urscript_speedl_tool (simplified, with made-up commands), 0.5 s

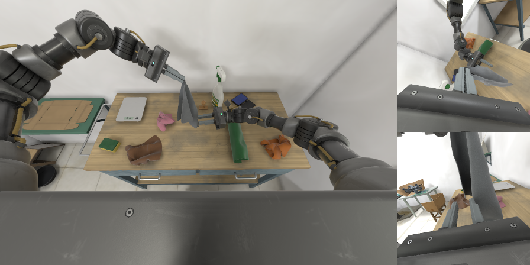R 10 554 410, -99 4 -11, -11 0 99, 27. L -67 331 442, 85 52 -13, -52 76 -38, 2. Base. Head 0 59. Camera 1573, 0 86 52, 100 0 0

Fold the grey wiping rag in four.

right: speedl(in_tool([0.001, 0.003, 0.068, 0.00, 0.00, 0.00]), a=5)
right: rq_move(193)
left: speedl(in_tool([0.000, 0.000, 0.000, 0.00, 0.00, 0.00]), a=5)
left: rq_move(255)
set_base([0.000, 0.000, 0.000])
set_head([0.00, 0.00])
